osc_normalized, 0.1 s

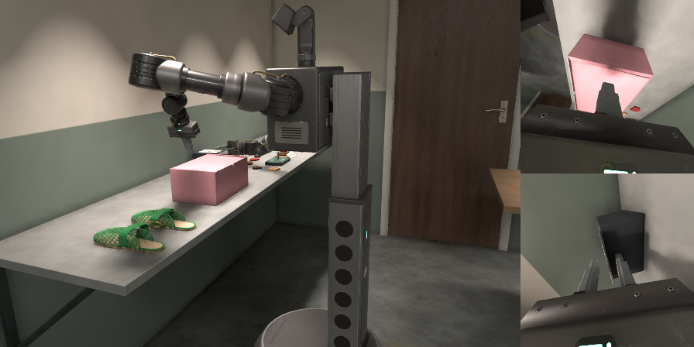R 754 -564 76, 98 13 -12, -12 -2 -99, 30. L 488 106 221, 0 -37 -93, 100 1 -1, 0. Base. Camera -411 1443 522, 40 -88 -24, -91 -40 -3

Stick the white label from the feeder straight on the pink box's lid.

[0.004, -0.003, 0.003, 0.000, 0.000, -0.006, 1.00, 0.000, 0.000, 0.000, 0.000, 0.000, 0.000, 1.00, 0.000, 0.000, 0.000]
